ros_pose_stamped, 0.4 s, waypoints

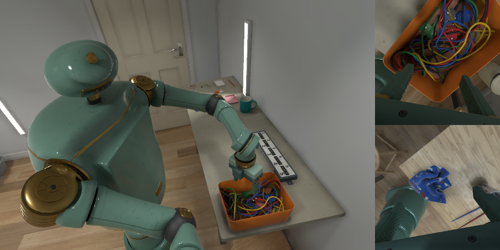R 388 -419 206, 0 0 -100, 0 -100 0, 110. L 454 86 177, 3 1 -100, 79 -61 2, 75. Base. Camera 453 -424 839, -28 76 -59, 96 24 -14
right_pose: {position: {x: 0.3880, y: -0.4185, z: 0.2062}, orientation: {x: -1.000, y: 0.000, z: 0.000, w: 0.000}}
right_gripper: {position: 0.1100}
left_pose: {position: {x: 0.4545, y: 0.0855, z: 0.1769}, orientation: {x: 0.896, y: 0.443, z: 0.016, w: 0.003}}
left_gripper: {position: 0.0755}
base: {forward: 0.0000, left: 0.0000, turn_left: 0.000}

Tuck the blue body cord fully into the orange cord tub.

right_pose: {position: {x: 0.3876, y: -0.4178, z: 0.2067}, orientation: {x: -1.000, y: 0.000, z: 0.000, w: 0.000}}
left_pose: {position: {x: 0.4390, y: 0.1253, z: 0.1783}, orientation: {x: 0.943, y: 0.324, z: 0.068, w: 0.032}}
left_gripper: {position: 0.1100}
base: {forward: 0.0001, left: -0.0001, turn_left: 0.000}
